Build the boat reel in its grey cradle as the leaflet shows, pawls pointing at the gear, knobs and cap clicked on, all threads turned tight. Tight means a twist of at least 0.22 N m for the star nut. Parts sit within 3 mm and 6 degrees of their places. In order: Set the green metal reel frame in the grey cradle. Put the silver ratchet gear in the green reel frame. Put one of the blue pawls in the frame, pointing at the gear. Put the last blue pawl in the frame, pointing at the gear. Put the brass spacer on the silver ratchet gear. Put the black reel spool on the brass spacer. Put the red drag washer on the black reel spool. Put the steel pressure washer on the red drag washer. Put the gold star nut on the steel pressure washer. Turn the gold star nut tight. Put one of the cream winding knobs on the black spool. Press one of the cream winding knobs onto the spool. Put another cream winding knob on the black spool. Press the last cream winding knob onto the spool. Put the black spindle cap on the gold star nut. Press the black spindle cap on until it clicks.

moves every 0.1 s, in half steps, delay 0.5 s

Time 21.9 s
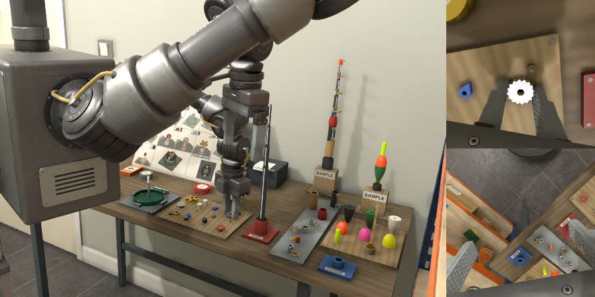C518 R513566443500600499456500590110e533485385 L513641516500600500561500421030e460542532

L402456536498534501500
L396460538499536503500
L396460538501536502500
L398460537501536502500
L397460536500536500500e426452559
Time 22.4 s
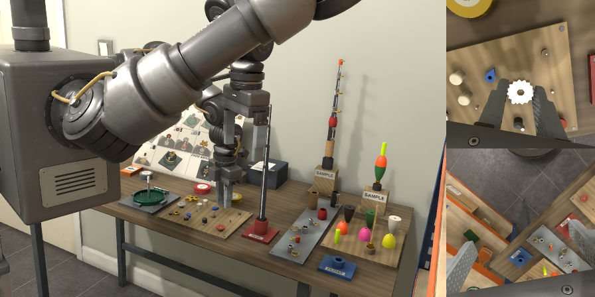C518 R513566443500600500456500590110e533485385 L500630521501600500548500412030e454531544

L395460539498536501500e420450556
L396460538499534503500
L398460537501534502500
L400462536500534500500
L417470531500530500500
